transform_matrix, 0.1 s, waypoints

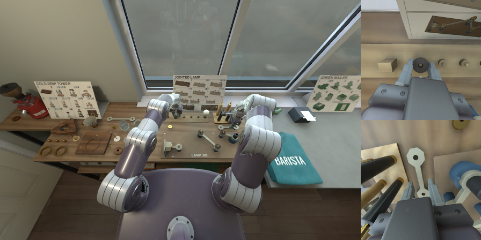R 519 -380 56, 9 -1 -100, -100 -2 -9, 36. L 628 27 39, 17 -2 -99, -18 -98 -1, 39. Base. Head 0 54. Camera 18 -2 821, 58 0 -81, 0 -100 0
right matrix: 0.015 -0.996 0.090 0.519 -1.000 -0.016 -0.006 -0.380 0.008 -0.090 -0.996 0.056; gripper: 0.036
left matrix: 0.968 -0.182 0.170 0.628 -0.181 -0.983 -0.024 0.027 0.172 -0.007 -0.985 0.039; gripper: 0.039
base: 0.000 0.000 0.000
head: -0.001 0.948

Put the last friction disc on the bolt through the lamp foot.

left matrix: 0.970 -0.182 0.162 0.617 -0.182 -0.983 -0.017 0.026 0.162 -0.013 -0.987 0.071; gripper: 0.000
base: 0.000 -0.001 0.000
head: -0.006 0.939
